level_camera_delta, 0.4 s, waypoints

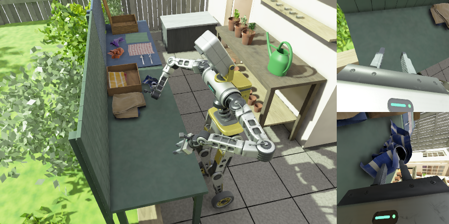R -148 1236 1699, -7 38 92, -3 -93 38, 34. L 17 1056 875, -65 71 27, 32 -6 95, 45. Base. Camera 2112, -2 66 75, 100 3 0

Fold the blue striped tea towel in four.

R500500516501499499500 L501500500500500499500 B500500500
